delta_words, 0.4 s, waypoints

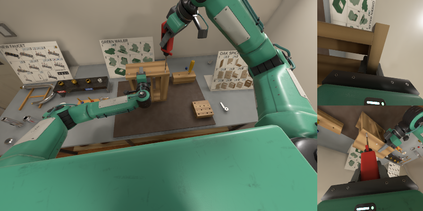R 33 246 480, -42 85 31, -60 0 -80, 42. L -101 426 503, -14 0 99, 0 -100 0, 18. Base. Head -9 58. Camera 702, 0 85 52, 100 0 0

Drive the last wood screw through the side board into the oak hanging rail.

R down 8 near 1 tipaway 0 close 10 L up 2 tipaway 1 close 18 B500500500
